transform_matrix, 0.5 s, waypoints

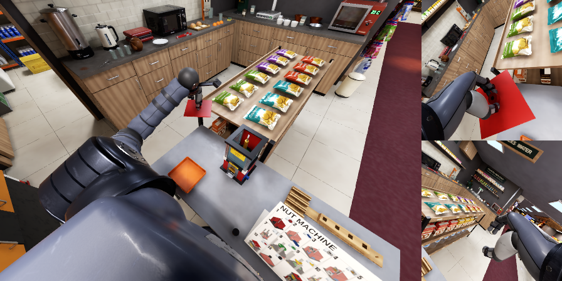R 459 -369 560, 51 24 -82, 75 34 57, 37, tips 15 20 124, 23 73 125, 6 73 126, -10 40 66, -21 39 60. L 507 468 373, 0 1 -100, -77 -64 0, 19, tips 15 -27 124, 24 -61 125, 6 -62 125, -10 -43 56, -22 -41 51. Base. Head 40 52. Camera 107 49 823, 47 40 -79, 65 -76 0
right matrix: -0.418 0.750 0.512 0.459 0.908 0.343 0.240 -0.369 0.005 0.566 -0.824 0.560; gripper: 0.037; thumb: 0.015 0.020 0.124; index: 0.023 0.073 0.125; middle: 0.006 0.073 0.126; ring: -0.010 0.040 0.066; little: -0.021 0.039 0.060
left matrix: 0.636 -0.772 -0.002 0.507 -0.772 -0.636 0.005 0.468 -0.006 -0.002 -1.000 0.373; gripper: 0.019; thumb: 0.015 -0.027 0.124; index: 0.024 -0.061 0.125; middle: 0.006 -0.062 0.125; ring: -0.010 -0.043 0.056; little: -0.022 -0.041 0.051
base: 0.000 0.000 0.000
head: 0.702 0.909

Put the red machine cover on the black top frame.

right matrix: -0.419 0.750 0.512 0.460 0.908 0.343 0.241 -0.370 0.005 0.566 -0.824 0.560; thumb: 0.014 0.020 0.124; middle: 0.006 0.072 0.126; ring: -0.010 0.040 0.065; little: -0.021 0.039 0.059
left matrix: 0.168 -0.986 -0.004 0.530 -0.986 -0.168 0.004 0.279 -0.004 0.003 -1.000 0.400; gripper: 0.006; thumb: 0.016 -0.044 0.119; index: 0.023 -0.053 0.122; middle: 0.006 -0.054 0.121; ring: -0.011 -0.044 0.055; little: -0.021 -0.041 0.051
